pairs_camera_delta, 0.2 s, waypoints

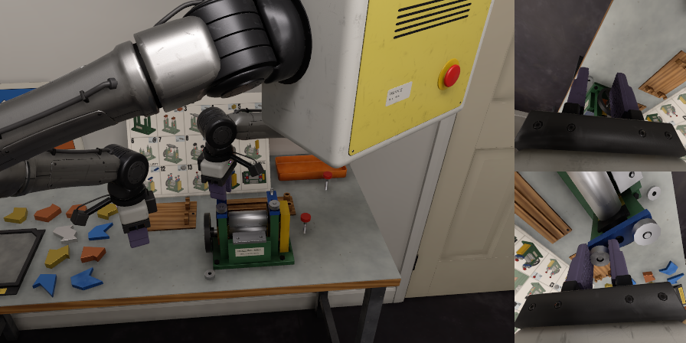R -88 46 1068, 1 82 57, -32 55 -78, 23. L -253 132 933, 1 82 58, -39 -53 76, 31. Base. Camera 830, -1 -82 -57

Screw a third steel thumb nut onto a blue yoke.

R: position x=+0 y=+1 z=+0 rotation rx=+0.2 ry=+21.3 rz=+14.9 grip=-23 | L: position x=+0 y=+0 z=+0 rotation rx=+0.0 ry=-0.1 rz=+0.1 | base forward=+0 left=+0 turn_left=+0.0
